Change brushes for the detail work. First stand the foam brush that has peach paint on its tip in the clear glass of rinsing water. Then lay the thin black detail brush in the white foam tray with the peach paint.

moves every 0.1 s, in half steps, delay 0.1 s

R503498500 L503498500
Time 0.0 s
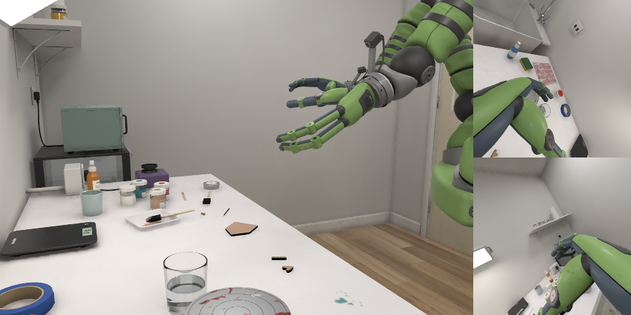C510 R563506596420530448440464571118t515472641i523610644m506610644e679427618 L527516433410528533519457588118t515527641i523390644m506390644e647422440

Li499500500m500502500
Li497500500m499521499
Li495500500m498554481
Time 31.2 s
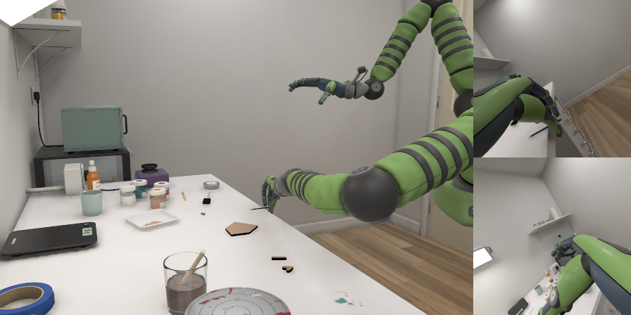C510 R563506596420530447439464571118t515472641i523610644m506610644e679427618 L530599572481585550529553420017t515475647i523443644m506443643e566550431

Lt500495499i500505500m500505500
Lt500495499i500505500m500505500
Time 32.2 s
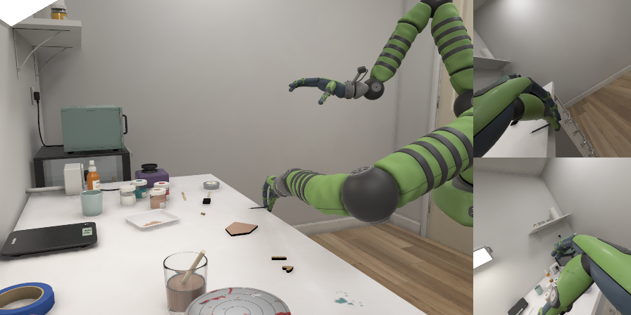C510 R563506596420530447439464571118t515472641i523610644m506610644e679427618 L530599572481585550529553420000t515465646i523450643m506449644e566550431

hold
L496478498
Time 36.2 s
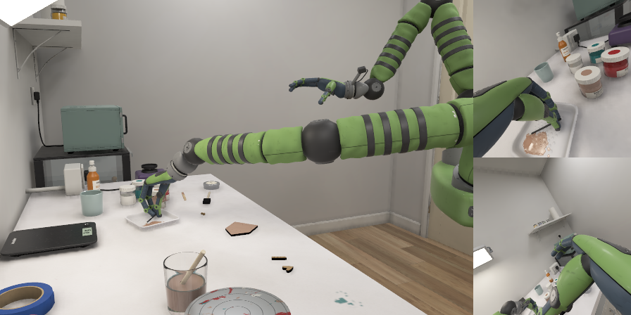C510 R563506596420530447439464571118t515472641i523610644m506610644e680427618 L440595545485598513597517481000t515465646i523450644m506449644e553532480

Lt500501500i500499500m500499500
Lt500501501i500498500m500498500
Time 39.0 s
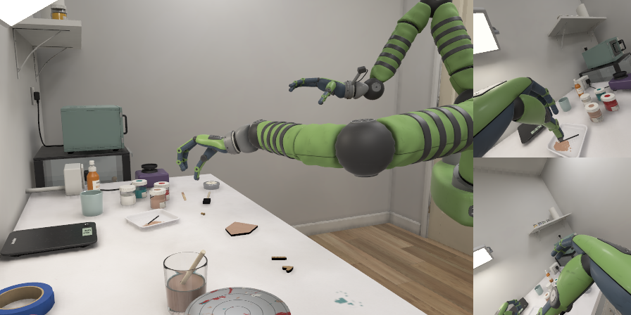C510 R563506596420530447439464571118t515472641i523610644m506610644e679427618 L469560535447580527580558486030t515482647i523436644m506436644e561527428

hold
hold
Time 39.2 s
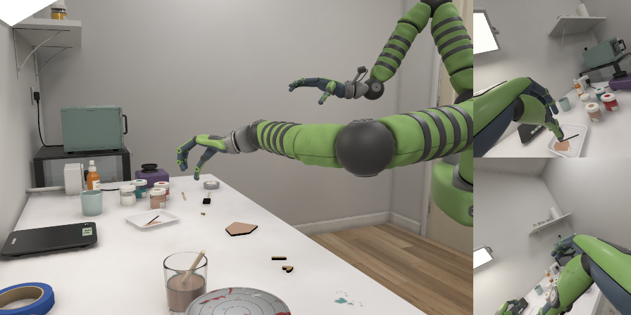C510 R563506596420530447439464571118t515472641i523610644m506610644e679427618 L469560535447580527580558486030t515482647i523436644m506436644e561527428

hold
hold
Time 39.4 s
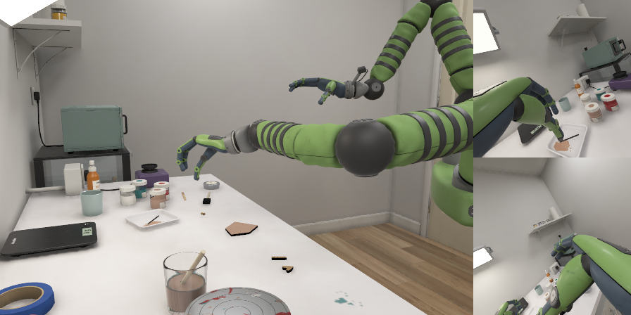C510 R563506596420530447439464571118t515472641i523610644m506610644e679427618 L469560535447580527580558486030t515482647i523436644m506436644e561527428

hold
hold
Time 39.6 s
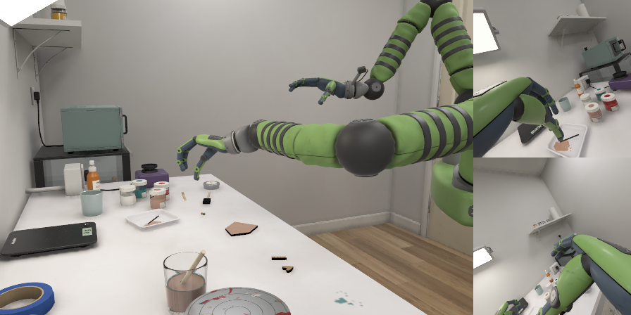C510 R563506596420530447439464571118t515472641i523610644m506610644e679427618 L469560535447580527580558486030t515482647i523436644m506436644e561527428

hold
hold
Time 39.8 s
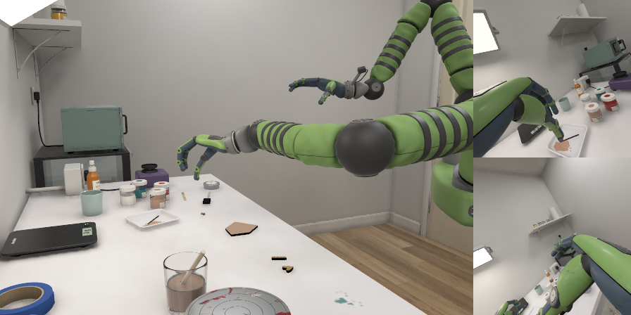C510 R563506596420530447439464571118t515472641i523610644m506610644e679427618 L469560535447580527580558486030t515482647i523436644m506436644e561527428

hold
hold
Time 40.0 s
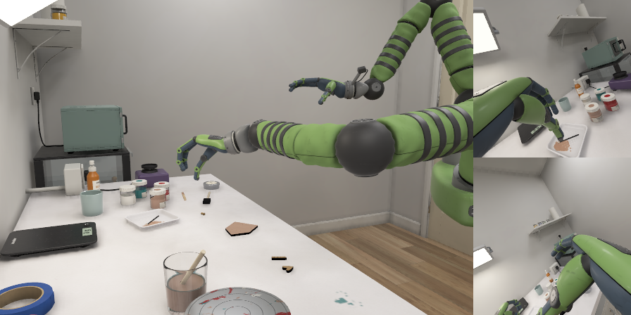C510 R563506596420530447439464571118t515472641i523610644m506610644e679427618 L469560535447580527580558486030t515482647i523436644m506436644e561527428

done
